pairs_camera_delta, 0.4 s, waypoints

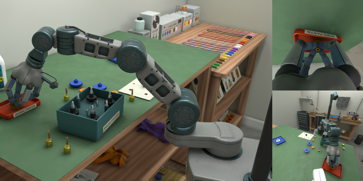R -425 34 1159, -49 78 39, -77 -17 -61, 11, tips 0 -14 156, 14 0 157, 0 16 159, -16 0 157. Base. Camera 1653, 5 -90 -44

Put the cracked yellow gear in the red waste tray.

position x=+0 y=+0 z=+0 grip=+16 thumb thumb_x=+0 thumb_y=-8 thumb_z=+1 index index_x=+7 index_y=+0 index_z=+0 middle middle_x=+0 middle_y=+8 middle_z=-1 ring ring_x=-6 ring_y=+0 ring_z=+0 | base forward=+0 left=+0 turn_left=+0.0
